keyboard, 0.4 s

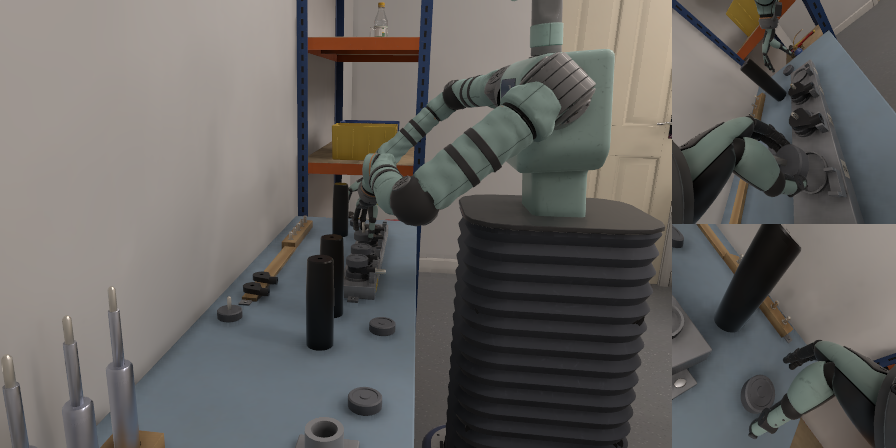R 77 394 1717, 0 100 0, -100 0 -3, 81, tips 13 -8 104, 18 87 105, 3 87 105. L 81 363 1311, 0 100 -1, 36 -1 -93, 43, tips 13 -13 105, 18 -67 106, 3 -69 105. Base. Camera 451, 0 25 97, 100 -1 0

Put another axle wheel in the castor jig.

R> x1 L> d3 f25 w1 x15
